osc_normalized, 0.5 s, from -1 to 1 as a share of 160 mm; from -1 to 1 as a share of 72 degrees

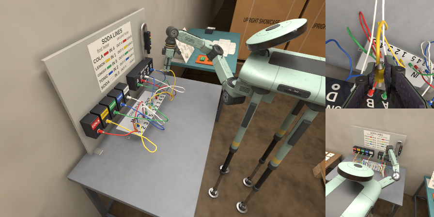R 717 43 292, 5 21 -98, -62 78 13, 15. Base. Camera 112 1006 915, 41 -62 -66, -84 -55 -1

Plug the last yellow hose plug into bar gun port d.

[0.598, -0.216, -0.341, 0.045, 0.042, -0.320, 1.00, 0.000, 0.000, 0.000]
